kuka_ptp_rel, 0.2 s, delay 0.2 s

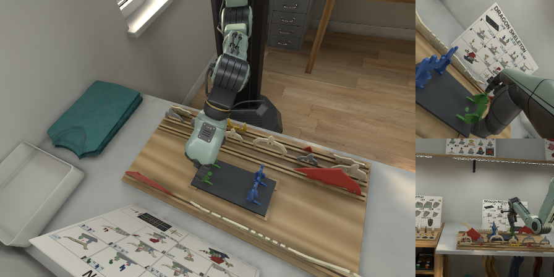R joints 1 17 93 -22 -77 14, 680 -80 112, -6 -21 -98, 94 -35 2, 57, tips 19 4 149, 19 106 149, 8 54 75, -13 51 68. Torso joints 719. Base. Camera 936 26 656, -52 -17 -84, -10 99 -14

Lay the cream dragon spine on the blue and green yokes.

PTP_REL {A1 0.03, A2 0.31, A3 1.51, A4 0.15, A5 -1.67, A6 -0.72}
GRIP(64.8)
SET_thumb({thumb_x 1.0, thumb_y 0.5, thumb_z 0.1})
SET_index({index_x 1.0, index_y -0.7, index_z 0.1})
SET_middle({middle_x 0.0, middle_y -0.3, middle_z 3.9})
SET_ring({ring_x 0.1, ring_y -1.2, ring_z 4.1})
